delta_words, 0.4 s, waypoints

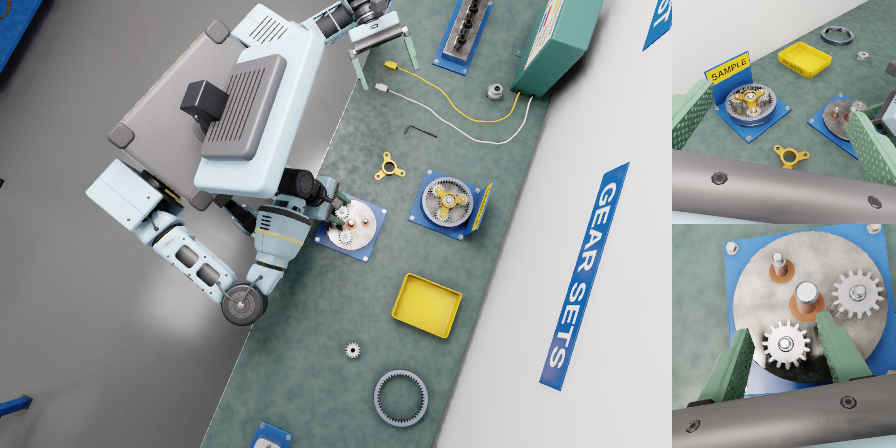R 7 1184 244, 56 81 -17, -28 -1 -96, 53. L 113 921 507, 35 32 -88, -93 20 -30, 110. Base. Camera 2103, -1 98 17, 100 1 0

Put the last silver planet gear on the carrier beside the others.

R right 6 up 43 near 69 tipnear 1 cw 3 tipright 1 L right 0 B500500500
